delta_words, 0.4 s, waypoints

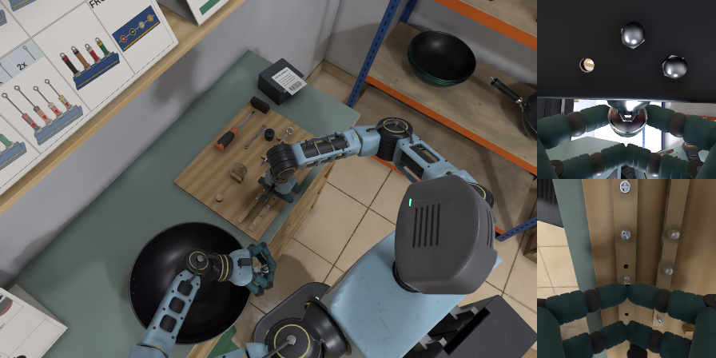R 124 1045 509, 8 99 12, -82 0 57, 0, tips 19 -7 109, 19 8 109, -19 6 108, -19 -6 108. L 101 977 255, 89 44 13, -16 2 99, 20, tips 19 19 108, 19 -18 108, -19 -5 107, -19 5 106. Base. Camera 1090, 8 88 46, 100 -9 0

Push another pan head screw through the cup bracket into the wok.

R up 1 tipaway 0t500503499i500495497m500498501r500502501 L right 0 tipaway 0 close 15t500489493i500519485m500514488r500486488 B500500500
